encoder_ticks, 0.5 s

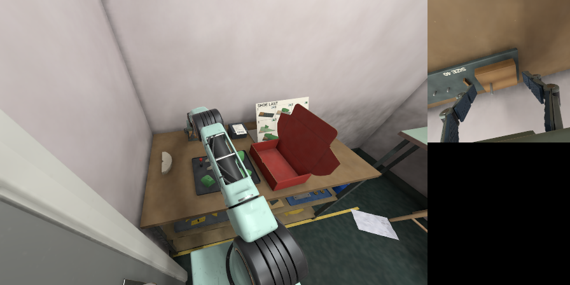R joints -9 70 -6 53 1 22 11, 846 74 855, 57 -1 -82, 4 100 2, 103. Torso joints 384. Base. Head -13 43. Camera 1 117 1526, 71 -16 -68, -22 -98 0
1941,2846,1976,2656,2061,2301,2171,103,384,0,0,2048,1904,2537

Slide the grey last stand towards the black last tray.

1942,2864,1976,2646,2061,2291,2172,103,384,0,0,2048,1905,2537
